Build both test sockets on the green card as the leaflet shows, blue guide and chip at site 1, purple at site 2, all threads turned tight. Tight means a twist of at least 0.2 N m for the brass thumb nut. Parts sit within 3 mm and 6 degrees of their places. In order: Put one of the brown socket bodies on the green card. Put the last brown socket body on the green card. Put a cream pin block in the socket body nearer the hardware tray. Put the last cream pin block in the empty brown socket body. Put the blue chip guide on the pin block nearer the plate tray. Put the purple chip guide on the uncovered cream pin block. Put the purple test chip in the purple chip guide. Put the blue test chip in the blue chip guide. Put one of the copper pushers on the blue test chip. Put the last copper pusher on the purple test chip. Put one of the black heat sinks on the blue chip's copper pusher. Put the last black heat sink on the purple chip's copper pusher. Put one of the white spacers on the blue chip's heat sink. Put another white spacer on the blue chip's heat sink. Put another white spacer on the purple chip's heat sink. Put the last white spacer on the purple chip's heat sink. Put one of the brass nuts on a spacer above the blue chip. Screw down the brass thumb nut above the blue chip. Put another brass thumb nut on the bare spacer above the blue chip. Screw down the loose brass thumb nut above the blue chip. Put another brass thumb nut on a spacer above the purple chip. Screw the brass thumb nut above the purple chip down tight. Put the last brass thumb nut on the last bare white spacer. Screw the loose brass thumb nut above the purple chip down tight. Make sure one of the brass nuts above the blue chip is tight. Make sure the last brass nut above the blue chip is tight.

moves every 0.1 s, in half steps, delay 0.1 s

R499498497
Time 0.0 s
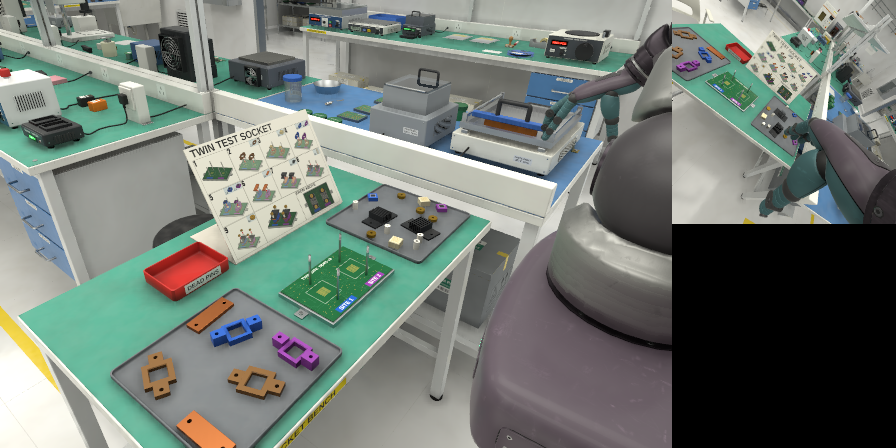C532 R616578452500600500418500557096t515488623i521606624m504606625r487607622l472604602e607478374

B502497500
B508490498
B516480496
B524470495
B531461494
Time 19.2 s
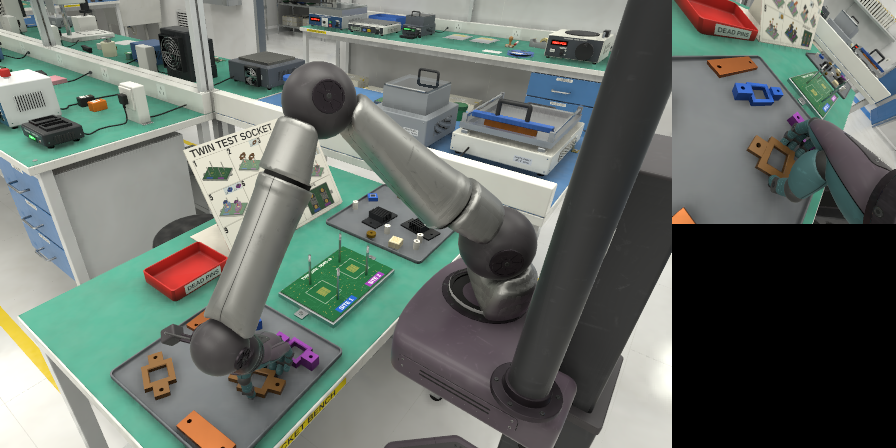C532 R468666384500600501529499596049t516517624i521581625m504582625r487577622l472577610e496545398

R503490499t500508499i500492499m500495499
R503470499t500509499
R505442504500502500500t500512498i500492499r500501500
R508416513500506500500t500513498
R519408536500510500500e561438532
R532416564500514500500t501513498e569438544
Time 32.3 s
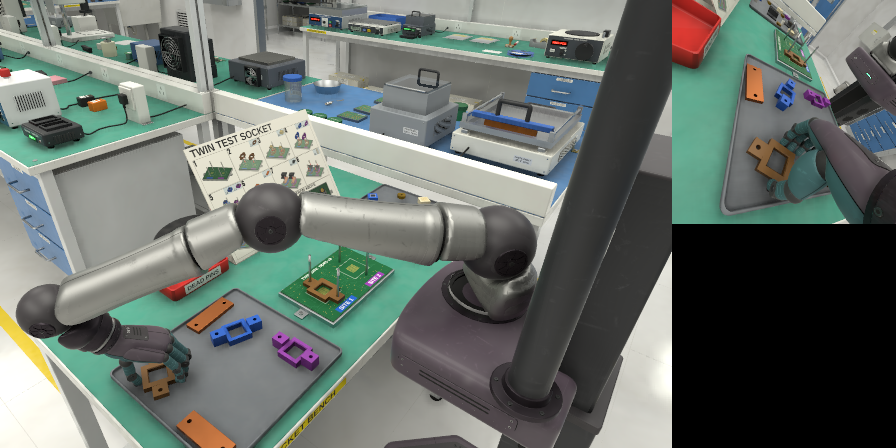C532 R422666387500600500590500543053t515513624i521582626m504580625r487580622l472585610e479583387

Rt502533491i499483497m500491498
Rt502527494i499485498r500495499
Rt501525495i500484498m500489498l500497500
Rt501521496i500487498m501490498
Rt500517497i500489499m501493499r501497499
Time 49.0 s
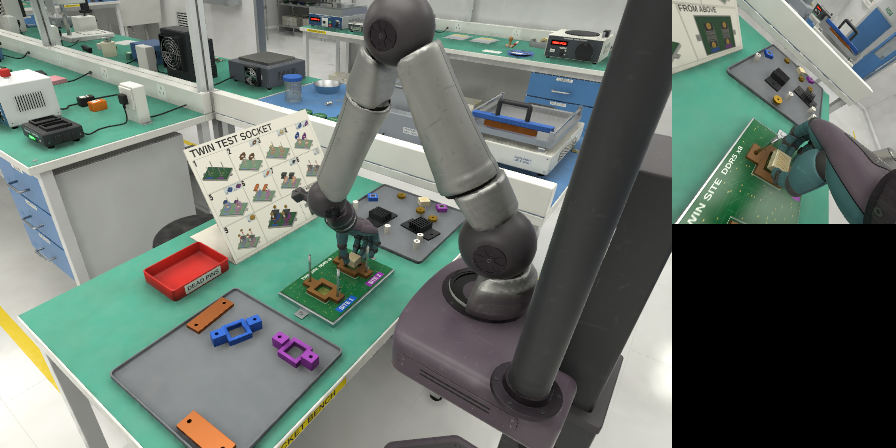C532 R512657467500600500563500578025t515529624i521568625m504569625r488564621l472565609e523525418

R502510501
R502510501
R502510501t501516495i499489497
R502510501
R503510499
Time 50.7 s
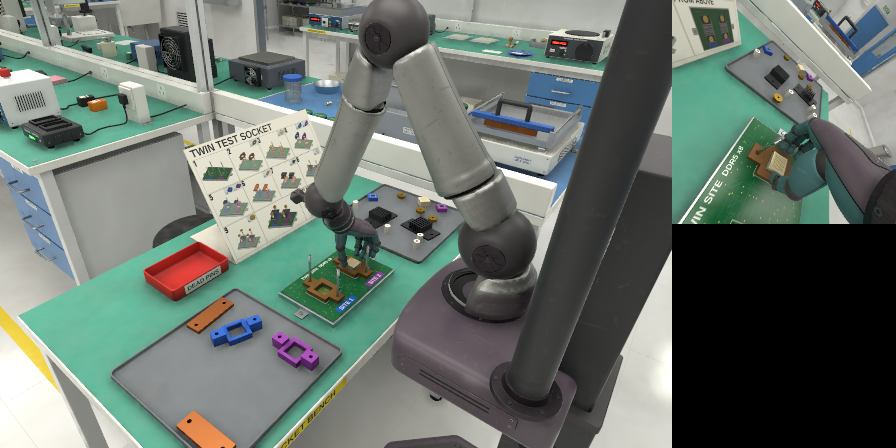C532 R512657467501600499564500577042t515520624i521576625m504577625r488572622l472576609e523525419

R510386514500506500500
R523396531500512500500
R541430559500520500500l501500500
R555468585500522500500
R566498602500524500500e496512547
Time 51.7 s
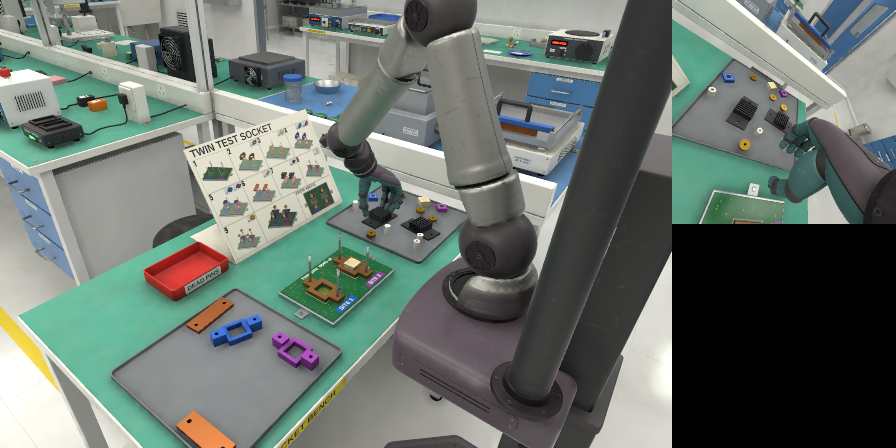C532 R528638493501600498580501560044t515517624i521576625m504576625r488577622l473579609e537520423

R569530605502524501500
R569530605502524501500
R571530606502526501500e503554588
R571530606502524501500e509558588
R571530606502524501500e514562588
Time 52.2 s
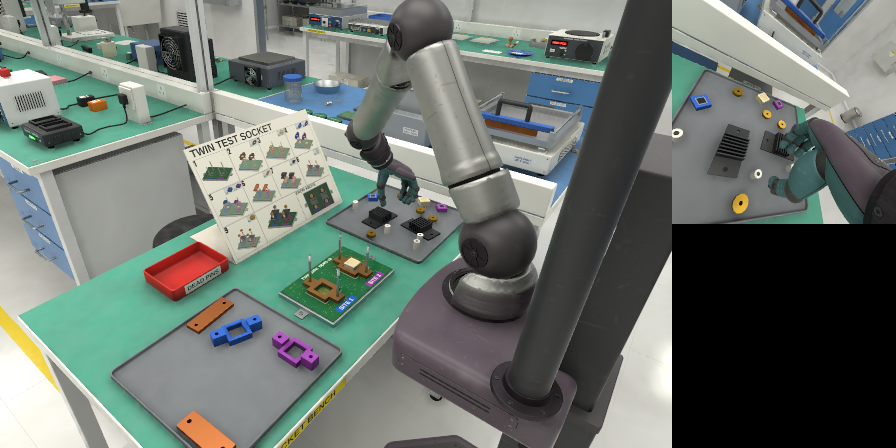C532 R542644515500600499589501545044t515517624i521576625m504576625r488577622l473579609e534530440

R569530605502524501500e516566586
R569530605503524499500e519572585
R567530604503524499500e524578583
R565528599503524499500
R561526592502522501500
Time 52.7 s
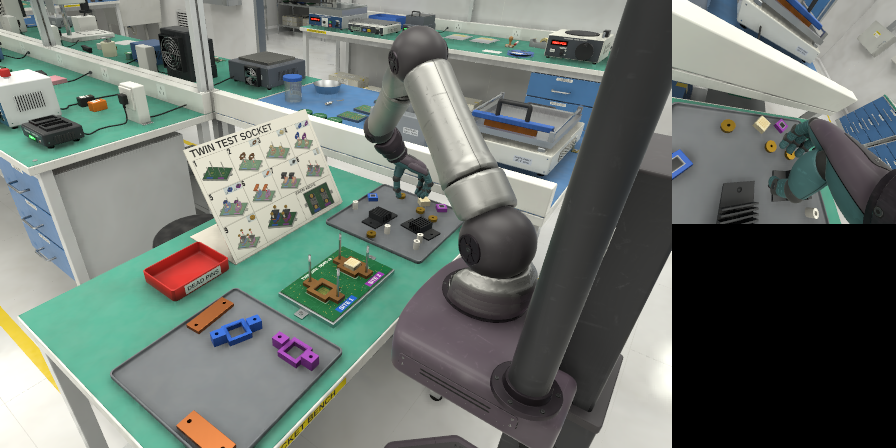C532 R556651537500600499596500529044t515517624i521576625m504576625r488577622l473579609e538543458

R552522576502518501500
R541516559502514501500
R523510536
hold
hold
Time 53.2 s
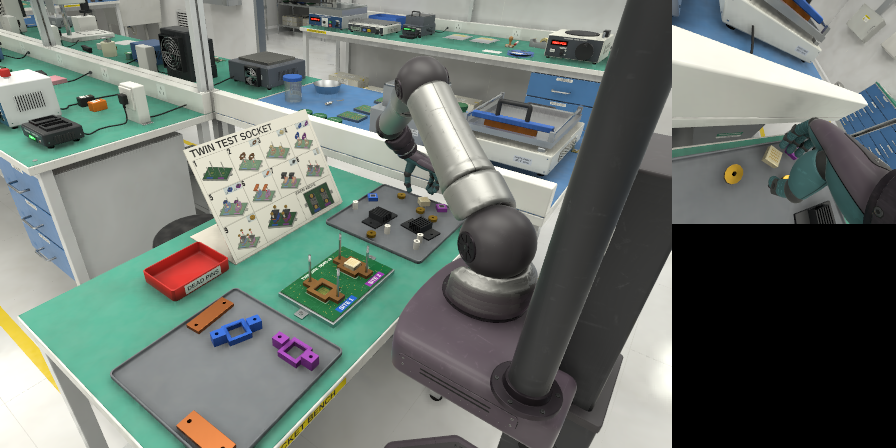C532 R566656552500600500599500517044t515517624i521576625m504576625r488577622l473579609e543557469

hold
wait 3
R499496496
hold
hold
hold
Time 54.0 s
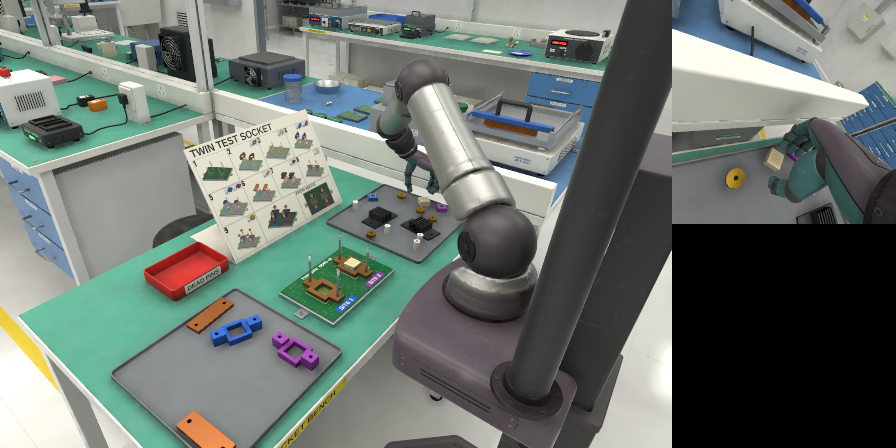C532 R566656553500600500599500517044t515517624i521576625m504576625r488577622l473579609e543558469

hold
R506516496
R510532495
R511540493
R506532496
R497518497
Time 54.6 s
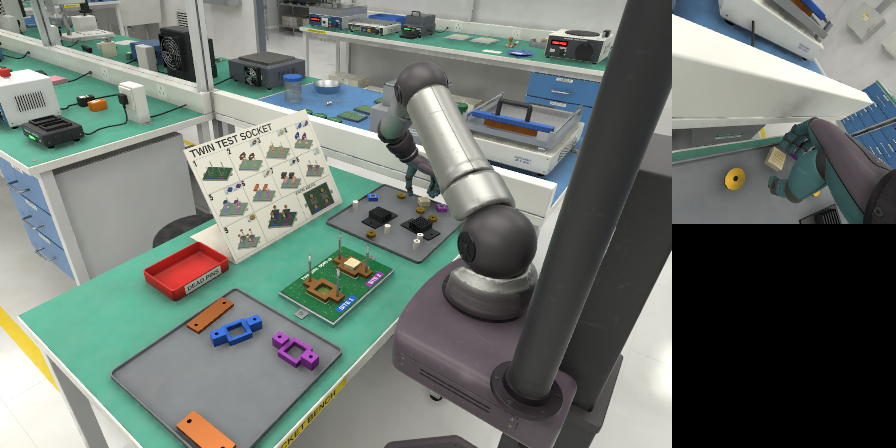C532 R567660552500600500599500517044t515517624i521576625m504576625r488577622l473579609e543560470

R487508495
R479502495
R471500492
R473502493i501500500
R475500493
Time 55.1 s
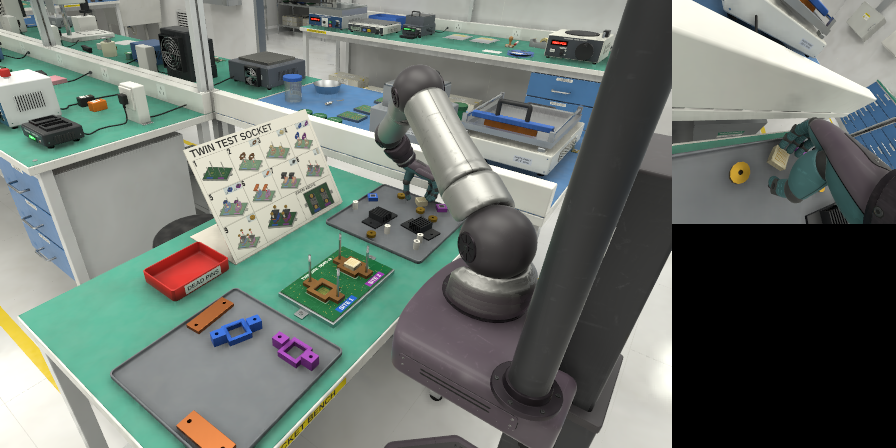C532 R565662552500600500599500517044t515517624i521576625m504576625r488577622l473579609e541561471

R487492495
R497482497
R513478500
R525480502
R525488502
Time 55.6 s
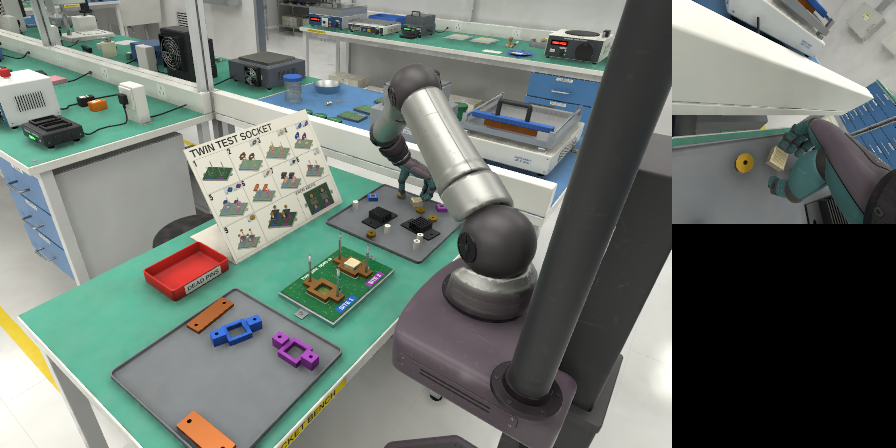C532 R562660551500600500599500517044t515517624i521576625m504576625r488577622l473579609e540559470

R516494502
hold
hold
hold
R499512497500502500500
R497526497500504500500
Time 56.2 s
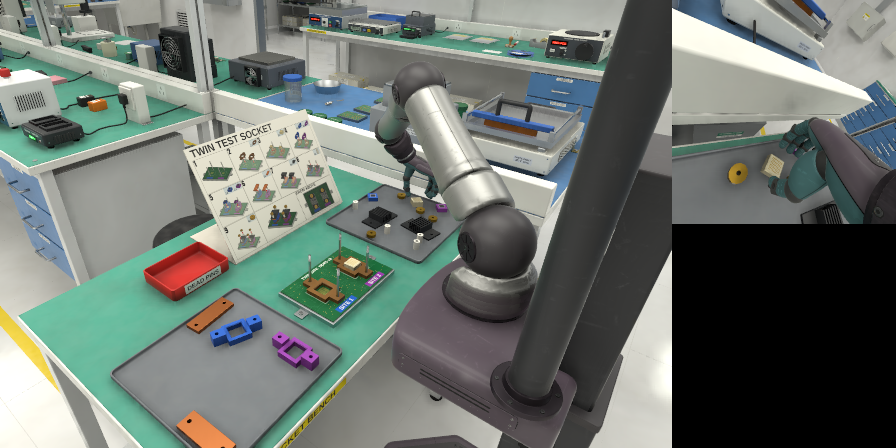C532 R565659552500600500599500517044t515517624i521576625m504576625r488577622l473579609e541559470

R497532497e500522511
R497528497e503518510
R499516497
hold
hold
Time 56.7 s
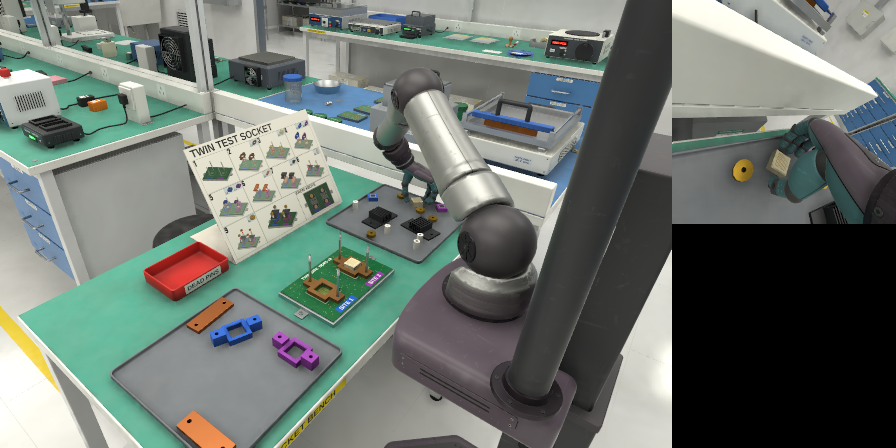C532 R564664552500600500599500515044t515517624i521576625m504576625r488577622l473579609e542563472

hold
hold
Rt500511500i500489500m500489500r500489500l500489500
Rt500508499i499496499m500498499r500494500l500494500
Rt500503500i499497500m500496500r500497500
Rt500502500i500496500m500496500r500496500l500496500
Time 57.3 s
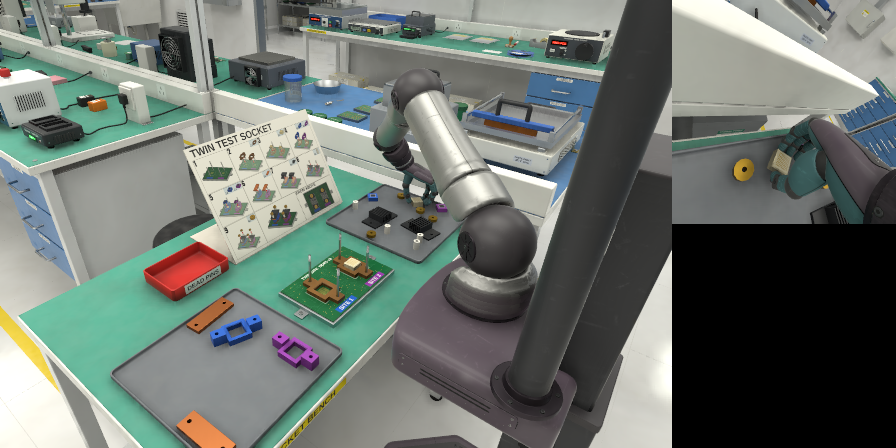C532 R564665552500600500599500515032t515524624i521571625m504572625r488570622l473572609e542563472

Ri500497501m500496501
Ri500495500m500495500
Rt500503500m500499500r500495500l500495500
Rt501513497i500492498m500496498
Rt502523493i500488496m500494497
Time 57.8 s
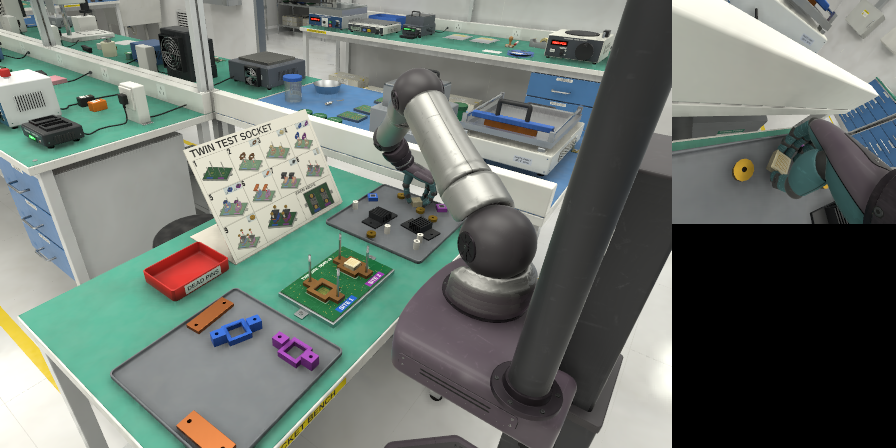C532 R564665552500600500599500515027t515525624i521567626m504567626r488564622l472566609e542563472

hold
Rt502520494m500493498r500498500l500498500
Rt501518495i499488497
Rt501517495
Rt501516496i499489497
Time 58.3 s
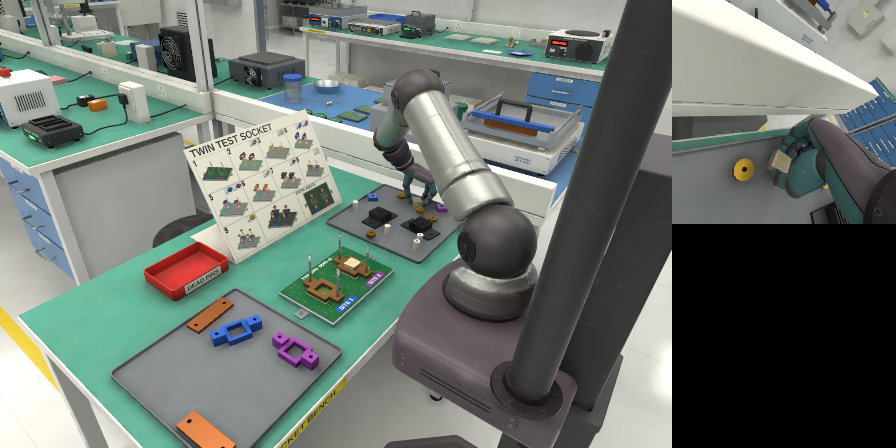C532 R564665552500600500599500515025t515527624i521567625m503567625r488561622l472563609e542563472

Rt501515496i500490497m501494498
Rt501513497i500491498
R501494498t501512497i500492498m501495499
R501476498
R499452496t501511497i499493498
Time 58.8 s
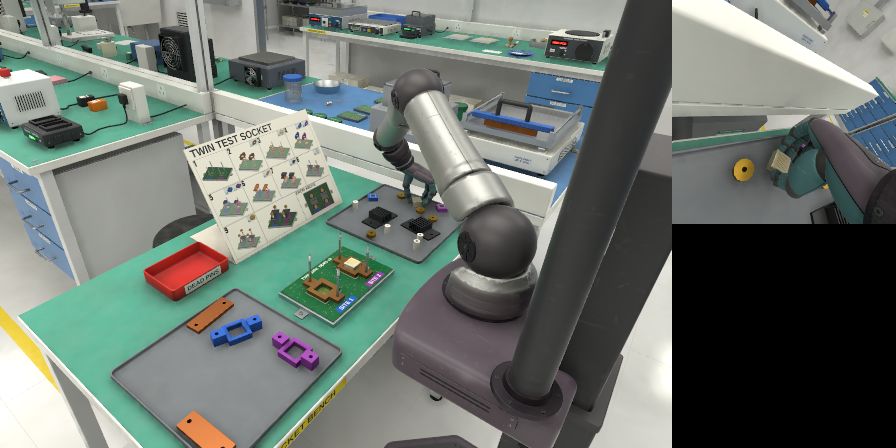C532 R564664552500600500599500515025t515526624i521567625m504567626r488560622l472562609e542563472

R494426487500496500500
R484410473500490500500t501510498
R467420444500486500500m500496499
R448438418500482500500t501511498
R437458397500480500500
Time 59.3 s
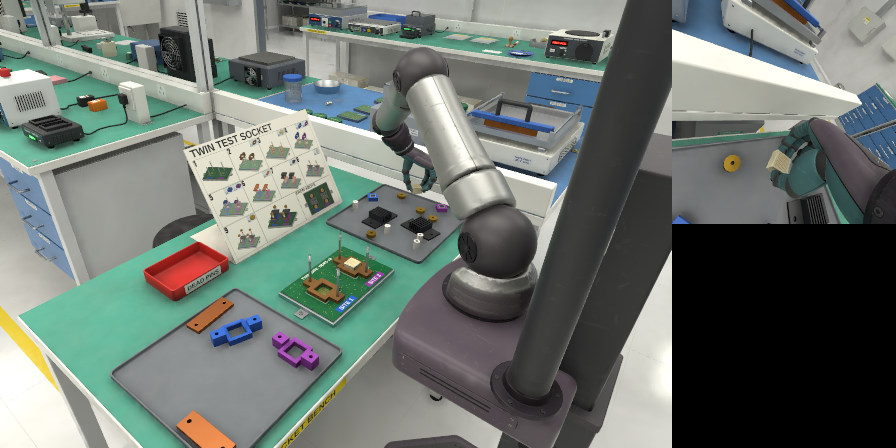C532 R561650547500600500598500520026t515526624i521566625m504566626r488560622l472562609e541552465

R429466390500480500500e474418417
R429470388500480500500t500510498i500494499e481426417
R429470388498480499500
R429470388498478499500t500509498i500495499
R429470388498478499500t500508498
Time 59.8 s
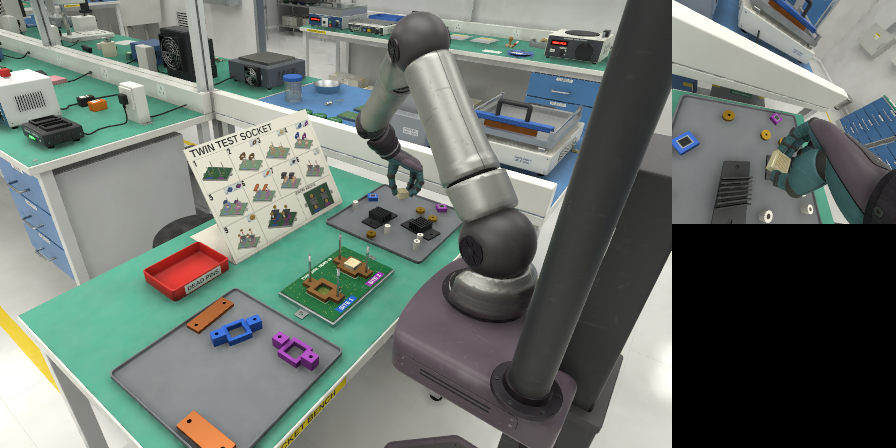C532 R547644525500600500594500534026t515526624i521567626m504567626r488560622l472562609e536535448

R429470388500478500500m500497499
R429470388500480500500t500507499i500496499
R429470388500480500500e511454421
R429472388498480499500
R429474388497478501500
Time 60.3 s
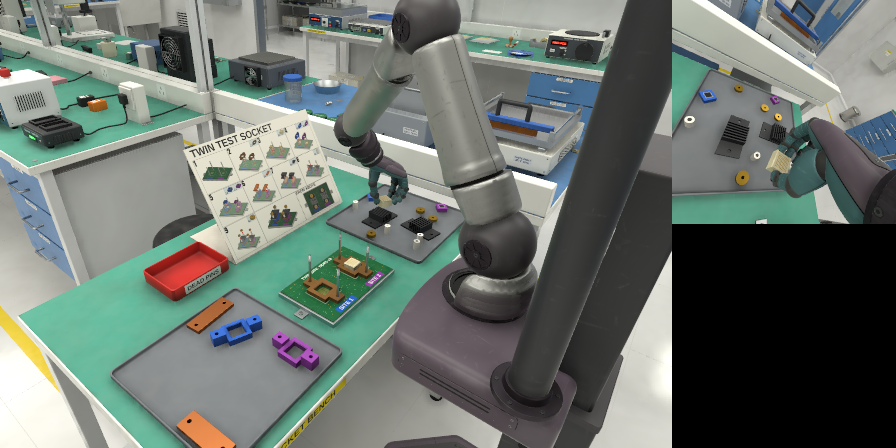C532 R530637500500600501587499549026t515525625i521567626m504567626r488560622l472562609e535523427

R429478388497478501500t500506498
R430484386500478500500t500505499
R430490386500480500500i500497500m500498499
R430494386500480500500t500507498i500497499
R429498388497480501500t501509498i500496499m500497499
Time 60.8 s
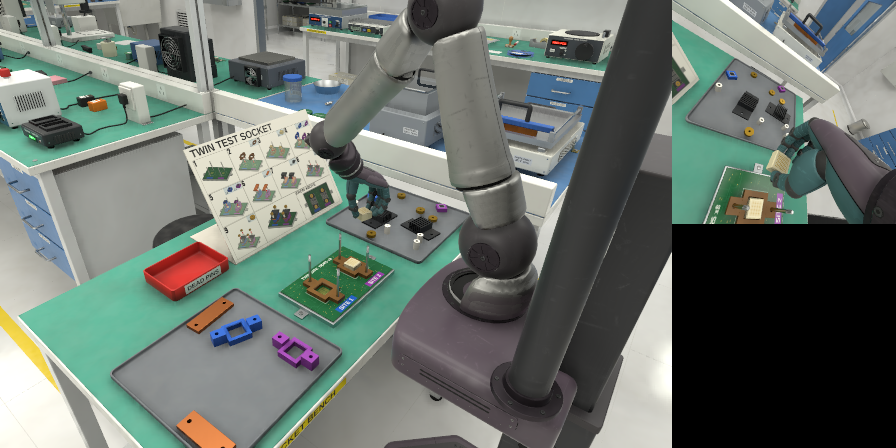C532 R517634479500600501579499561027t515525624i521567626m504567626r488560622l472562609e537518416

R429500388498478499500i500495499m500496499r500499500l500499500
R429500388498478499500t501510498i500493499m500495499
R428500385500478500500t501512497m500495498
R431506391499480502500t500511498
R443536410499480502500t500510498
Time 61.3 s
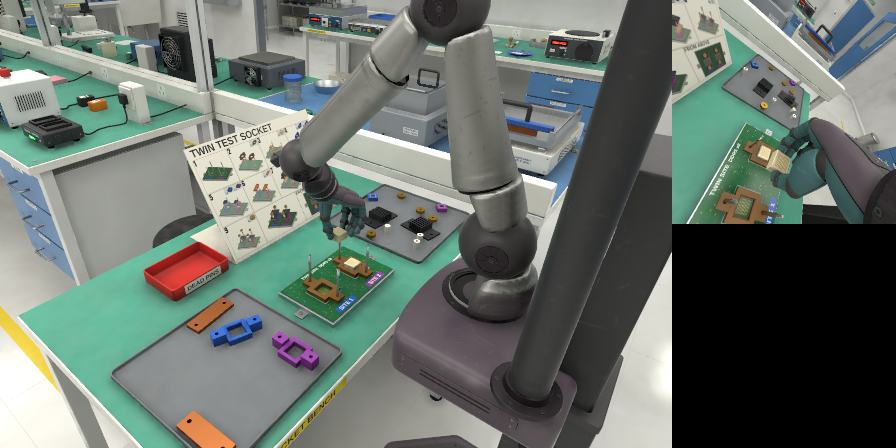C532 R500634454500600501568499573026t515526624i521566626m504566625r488560622l472561609e537516407

R460572433497482501500t500509499i500495499m500496499e440526508
R479598463498488499500t500508498
R491606482m500497499
R499592496t500506499i500497499
R503572499t500505499
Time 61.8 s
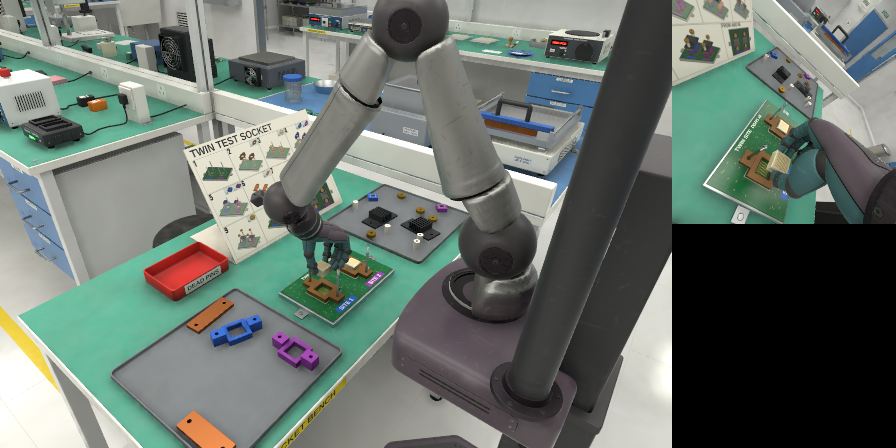C532 R495650445501600500562500578026t515525624i522566626m504566626r488559622l472561609e525522409

R504542499
Rt501506499
Rt501508499
Ri499496499
hold
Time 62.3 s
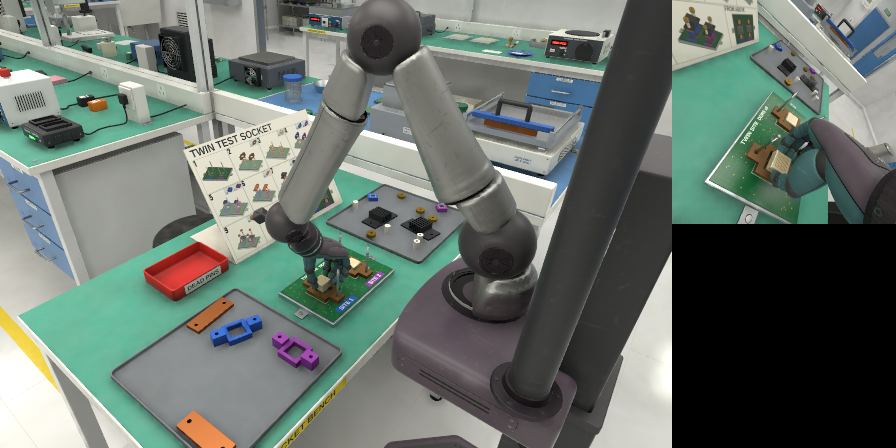C532 R495657445500600500562500578026t515525625i522566626m504566625r488559622l472561609e517526410

Rt500507498
Rt500506498i500497499
Rt500505499m500498499
R503500503t500506499
Rt500511498i500495499m501497499
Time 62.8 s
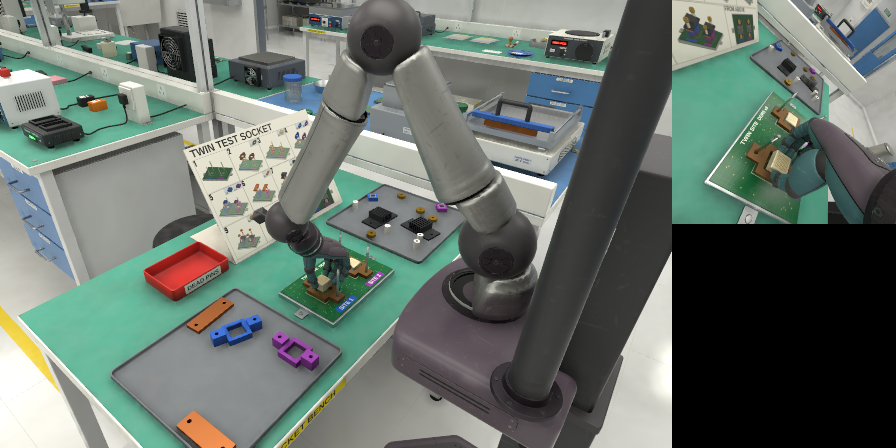C532 R495657445500600500562500578027t515525624i521566625m504566625r488559622l472561609e517526410

Rt501512497i500494498m501496499
hold
Rt501510498i500494499
hold
Rt501512498i499493499m500495499
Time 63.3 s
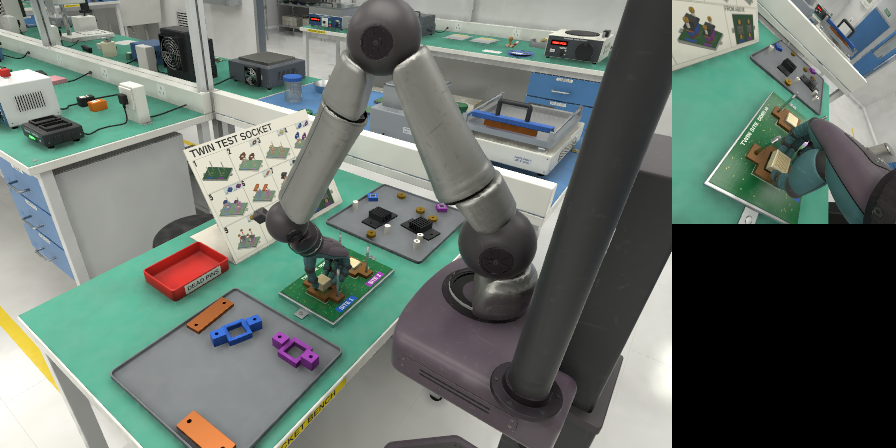C532 R495657445500600500562500578026t515526624i521567626m504567626r488559622l472561609e517527410

R504500501498500499500t500511498
R505504504497498497500t500510498i500494499m500496499
R507508505t500507499i500495499
R506510502497498497500t500506499i500496499m500497499
R504510501t500505499i500497499
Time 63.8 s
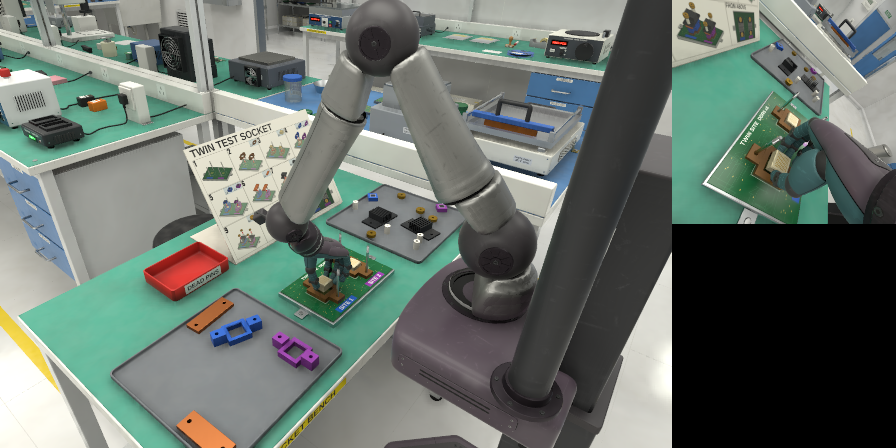C532 R495658445502600499562500579026t515525625i521566626m504566626r488559622l472561609e517527411

R502510501t500504499
R502510501i500498499m500498499
R502510501t500503499
R503508499
Rt501507499i500497500
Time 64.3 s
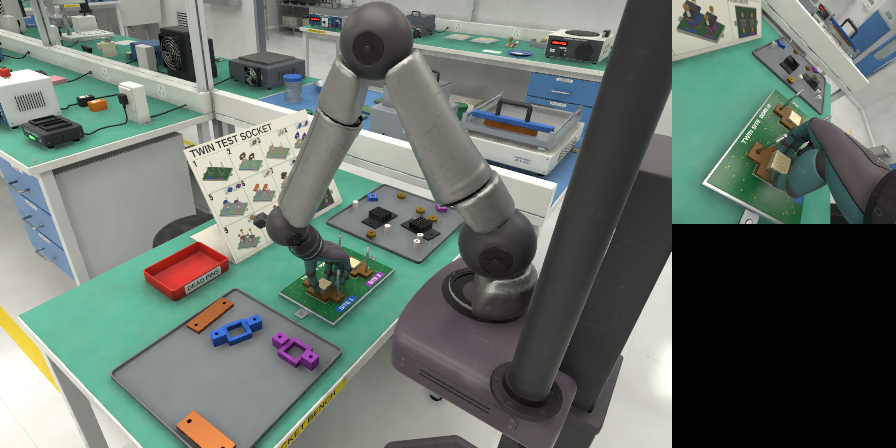C532 R495660446502600498561500579027t515524625i521566625m504566626r488559622l472561609e515528412

Rt501511498i500496499m500497499
R502498501t501513497i500494499m500496499
hold
hold
Rt501511498
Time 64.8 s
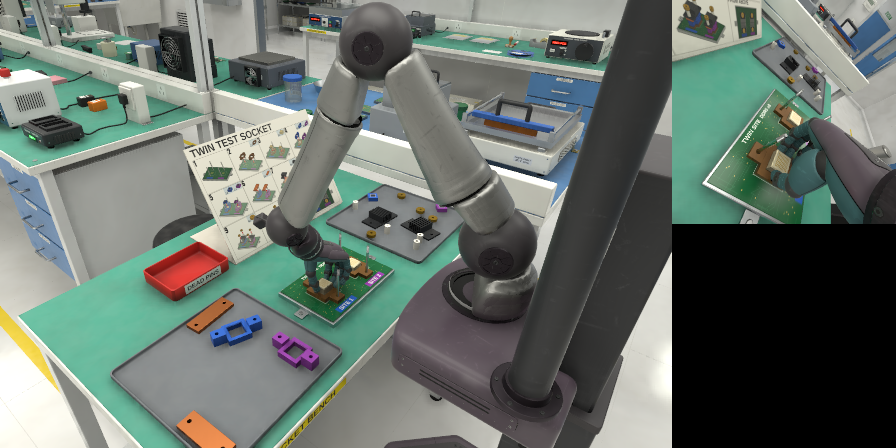C532 R495660446502600498561500579026t515526624i522566626m504567626r488559622l472561609e515529412

hold
R503500499
Rt501509498i499494499
Rt500504499i500498499m500498499
R503498499t500499500i500501500m500501500r500501500l500501500
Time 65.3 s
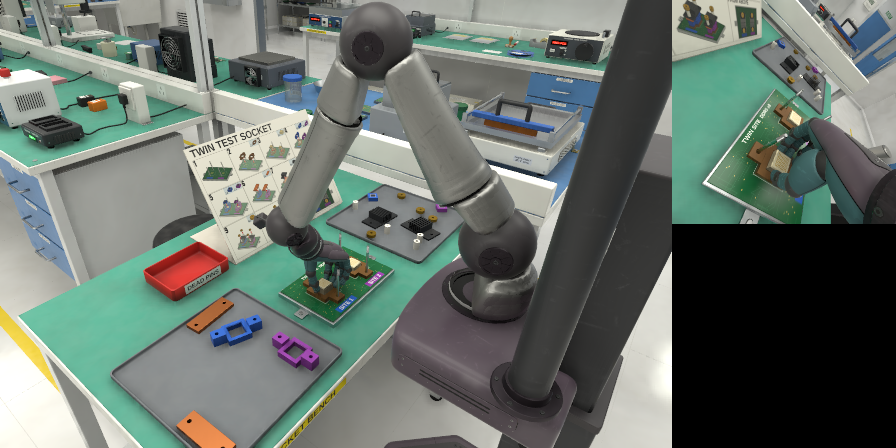C532 R495660445502600498561500579026t515526625i521567626m504566626r488559622l472561609e515529412

Rt500497500i500503500m500503500r500503500l500503500
R502494501t500496500i500505500m500505500r500505500l500505500
R504476501t500487500i500514500m500513500r500520500l500520500
R504452501t500485500i500517500m500515500r500519500l499520501
R504420501i500512500m500513500r500514500l500518500
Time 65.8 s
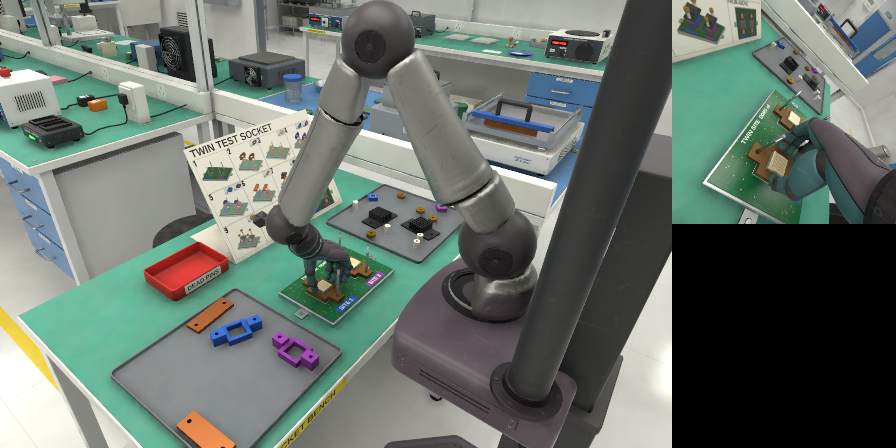C532 R495659445502600498561500579045t515517625i522577626m504576626r488572622l472575610e515528412

R503398499m500506499r500509500
R492388493500486500500r500506500l501504499
R479392482500470500500
R453422464502450501500
R428458445501440503500
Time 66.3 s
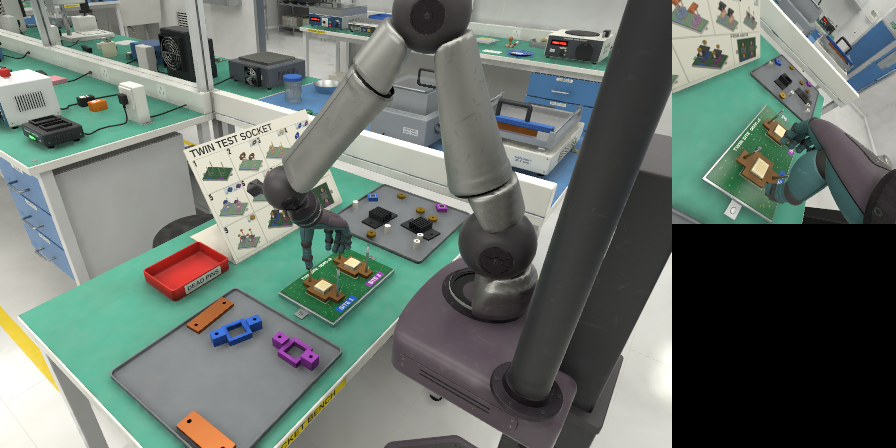C532 R493638444502600498554500584062t515508625i522585626m504585625r488586622l472588609e531518407

R411494434501434503500
R402516429501432503500
R406534431499430502500t500501500
R410548432499430502500e446524498
R415560436499430502500
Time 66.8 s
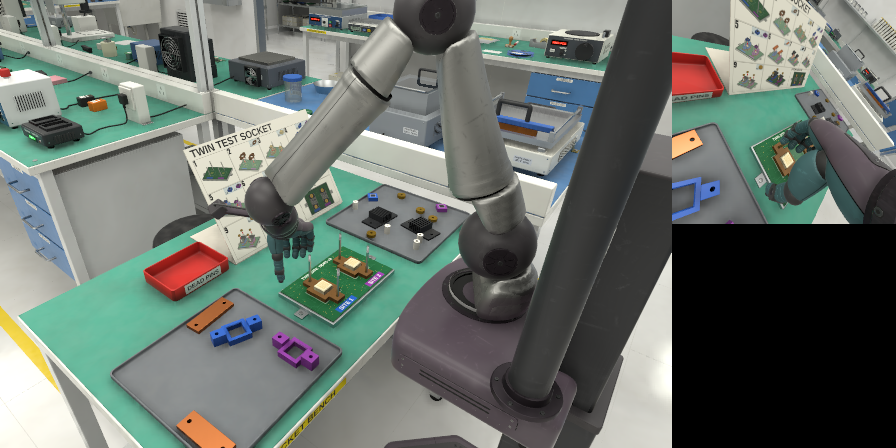C532 R475639431502600500509500600062t515508625i522585626m504585625r488586622l472588609e531518402

R418568437501432503500
R423570441499434504500
R430568446499438504500
R441558456499448504500
R453546464499458502500
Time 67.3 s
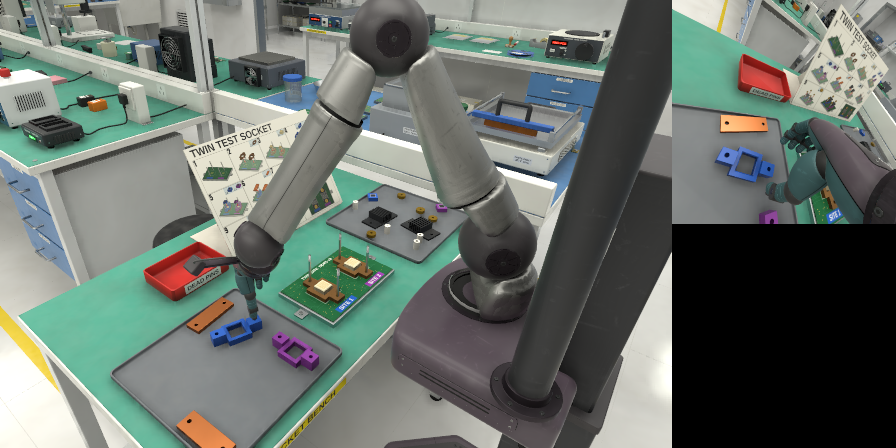C532 R458652419501600500463500593061t515509625i522585626m504585625r488586622l472588609e518525401

R470530477499472502500
hold
hold
hold
hold
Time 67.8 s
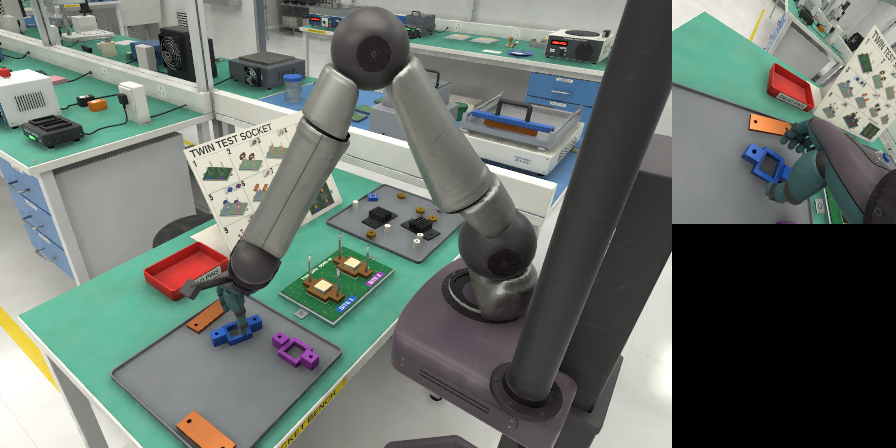C532 R453657415500600500448500586061t515509625i522585626m504585625r488586622l472588609e512529400

R502512501
R502528501
R502538501
R502540501
R502532501
R504526501
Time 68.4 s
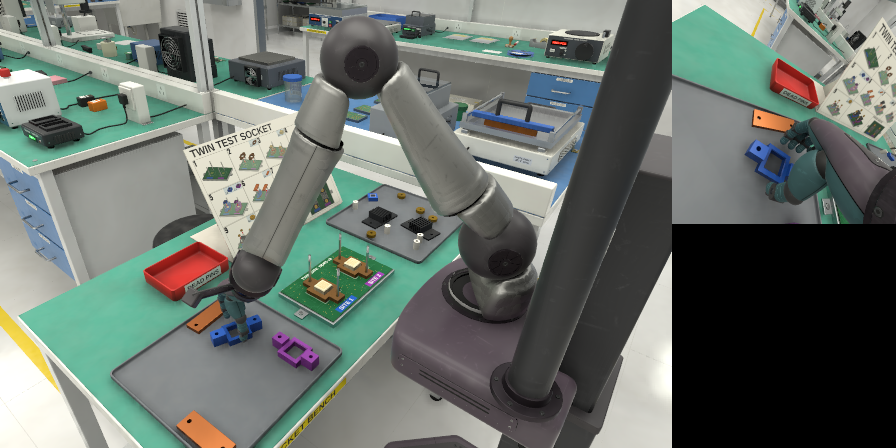C532 R453663415500600500449500586061t515509625i522585626m504585625r488586622l472588609e507533399

R502514501
hold
hold
hold
Rt500511500i500490500m500488500r500488500l500488500
Rl500487500
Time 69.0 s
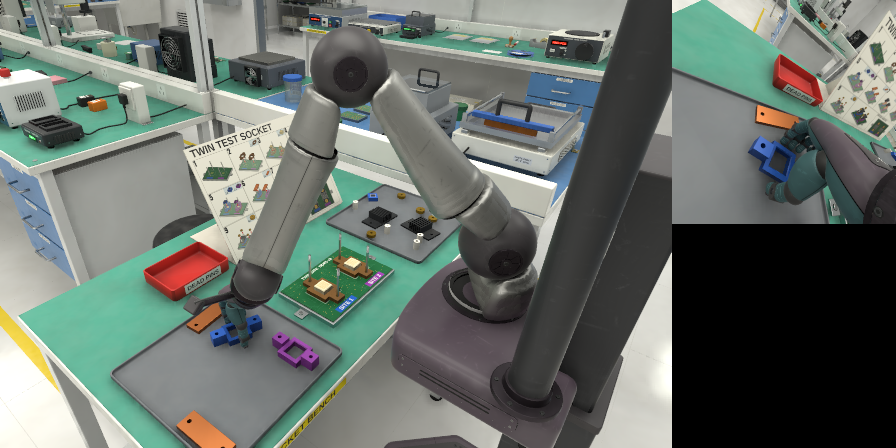C532 R453666415500600500449500586061t515509625i521585626m504585625r488586622l472588609e505534399

Rt500511500i500489500m500488500r500488500l500489500
Rt500498500m501500500
Rt500505499i500496499m500498499r500496500l500496500
Rt501520496i499490498m500495498r500497499
Rt502534491i499485496m500491498r500496499
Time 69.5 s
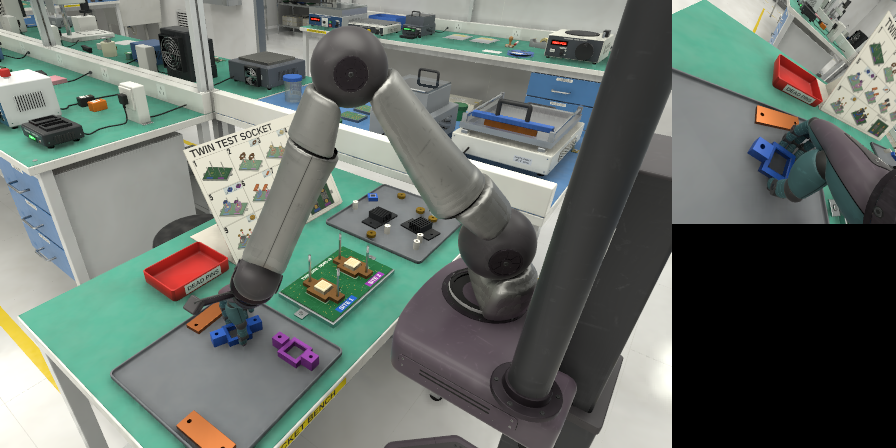C532 R453666415500600500449500586046t515514625i521575626m504575625r488573622l472574609e505534399

Rt502536490i499482496m500490498r500495499
Rt502536489i499480495m500488497l500498500
Rt502534490
Rt501532491i500481496m501489497
Rt501529492i500483496
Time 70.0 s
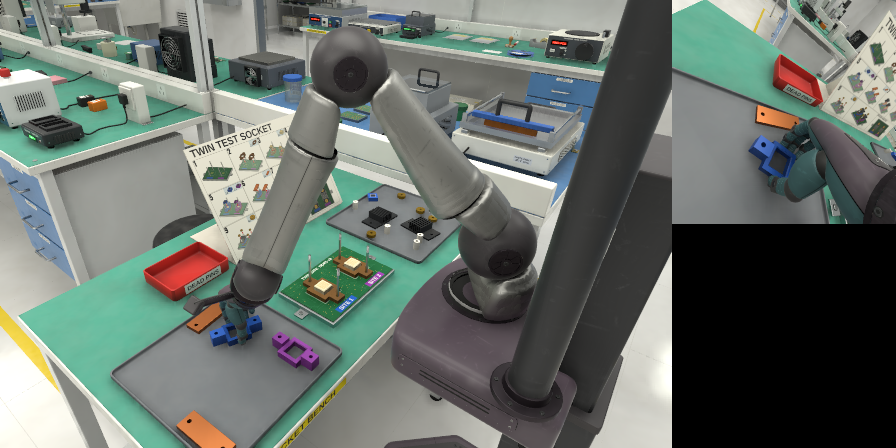C532 R453666415500600500449500586042t516518624i521575625m503575625r487572622l472571609e505534398

Rt500527493i500484497m501491498
Rt500525494i499485497r501497499
R502496501t499523495i499486498m500492498
R502480501t499522495i499487498
R504456501500502500500r501498500
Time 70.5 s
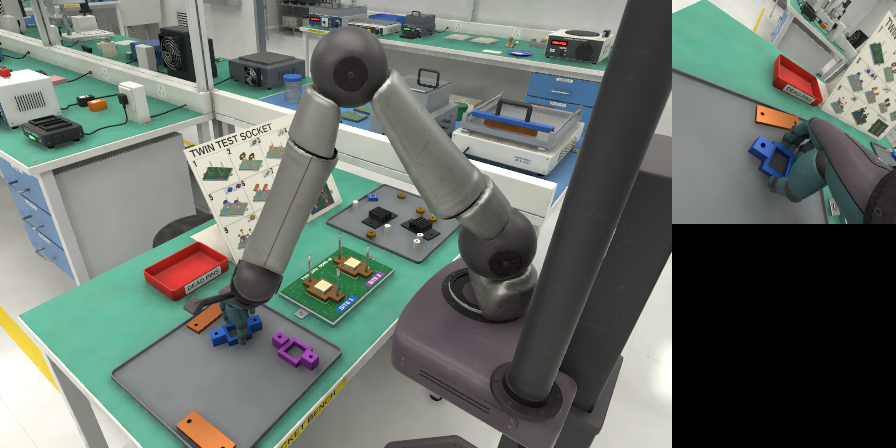C532 R453666415500600500449500586042t516517624i521575626m504575625r487571622l472570609e505534399

R507428505499514502500t500521495i500488497r501499500
R518408510499528502500
R540404525500546500500r501498499
R564412542500560500500t501525495i499487498m500491498r500497499
R582422555499568497500t501527494i499486498e569460516
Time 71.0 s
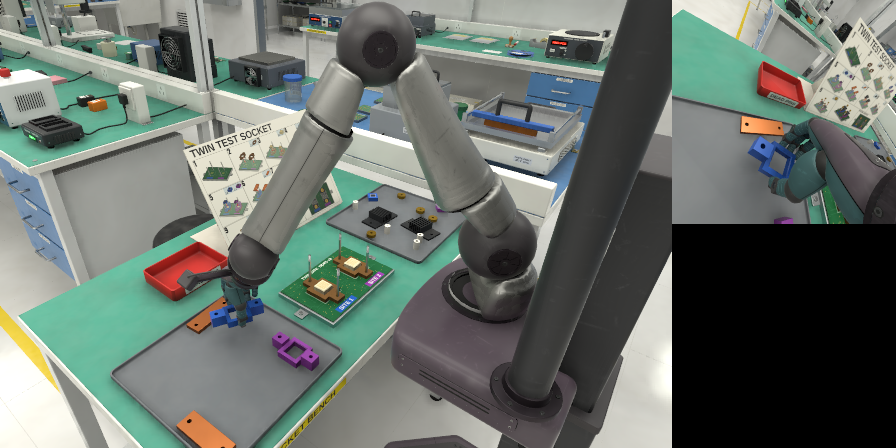C532 R455653416499600500460499592043t515517624i522574625m504575625r487571622l472570609e515526400

R591428560498572499500t501528493i499485497e566464517
R596436564499574497500t501527494e563468514
R600446565500574500500t501525494i499485497e556474509
R602468570501574498500i499486497r501498500e541484510
R606488572501574498500t501524495
